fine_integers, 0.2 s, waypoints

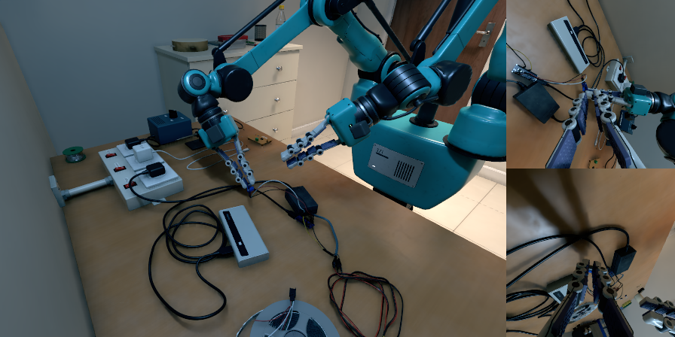R 658 -118 51, -19 56 -80, -71 49 51, 7. L 604 -23 138, 62 -49 -61, 49 -38 79, 12. Camera 989 329 429, -52 -67 -53, -79 61 1
65847,-11830,5083,-12305,26543,9588,699,60424,-2301,13847,20461,10020,4879,1200

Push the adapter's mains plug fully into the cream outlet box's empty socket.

65544,-12108,4794,-13580,25783,7445,695,58590,3115,15006,22150,9579,3883,1200
